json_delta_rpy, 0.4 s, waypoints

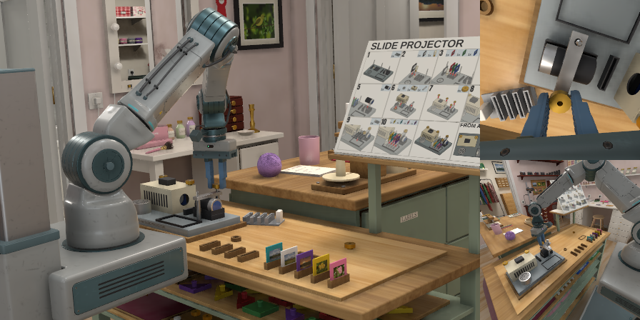R 573 162 124, 0 0 -100, -26 96 0, 25. Base. Camera -792 -1128 505, 74 65 -17, 65 -75 -5

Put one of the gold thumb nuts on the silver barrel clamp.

{"arm": {"position": {"x": 0.0, "y": -0.4, "z": -5.4}, "grip": 0.13}}
